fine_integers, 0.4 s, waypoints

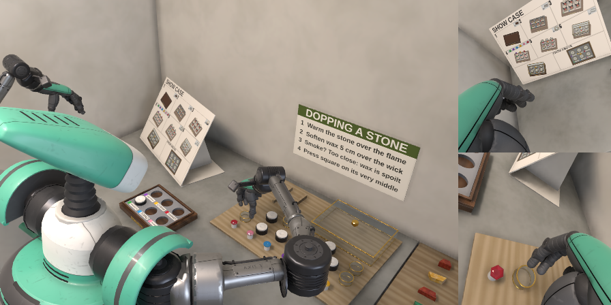R 542 -103 93, -1 1 -100, 55 84 0, 49, tips 15 14 125, 24 79 125, 6 79 125, -10 41 66, -22 39 59. L 331 462 325, 0 0 -100, -100 0 0, 96, tips 15 12 123, 21 -106 124, 4 -106 125, -13 -107 122, -28 -104 102. Base. Camera -309 -637 932, 69 49 -53, 59 -81 1
54171,-10280,9323,-8952,-30009,-110,4932,1457,1437,12463,2402,7862,12531,606,7875,12550,-973,4070,6611,-2164,3944,5945,33137,46249,32474,22204,-22214,18,9600,1502,1199,12308,2111,-10565,12424,398,-10619,12530,-1255,-10691,12154,-2815,-10436,10223,0,0,0

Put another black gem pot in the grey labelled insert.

55778,-14988,6929,-10289,-29602,-18,4958,1482,1412,12463,2401,7880,12533,602,7880,12546,-976,4091,6564,-2135,3962,5946,33141,46264,32472,22205,-22215,18,9600,1501,1199,12309,2111,-10565,12424,398,-10619,12530,-1256,-10691,12154,-2816,-10436,10223,3,-8,0
